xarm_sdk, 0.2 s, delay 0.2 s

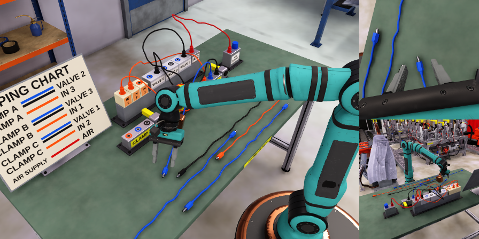R 481 358 61, -22 38 -90, 86 50 0, 55. Base. Camera -70 816 908, 53 -51 -67, -70 -72 0
arm.set_servo_cartesian([481.1, 358.0, 60.9, -180.0, -26.0, 120.2])
arm.set_gripper_position(422)
base.move(0.0, 0.0, 0.0)

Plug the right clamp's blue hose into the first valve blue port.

arm.set_servo_cartesian([481.6, 353.9, 53.3, -179.9, -26.0, 120.7])
arm.set_gripper_position(182)
base.move(0.1, -0.1, 0.0)
